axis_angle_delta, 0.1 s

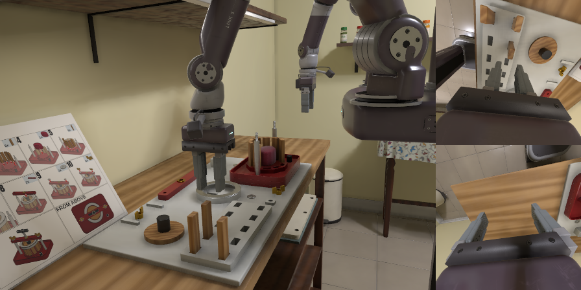R 323 -432 1029, 0 0 -100, 0 100 0, 94. L 374 361 983, 1 -1 -100, 100 3 1, 30. Base. Camera 80 936 1222, 42 -88 -24, -91 -42 -5

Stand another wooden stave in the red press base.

right position: 0.0 0.0 0.0; rotation: -0.61 -0.79 -0.04 0.1
left position: 0.1 2.2 -0.6; rotation: 0.50 -0.10 -0.86 1.8
base: 0.0 0.0 0.0
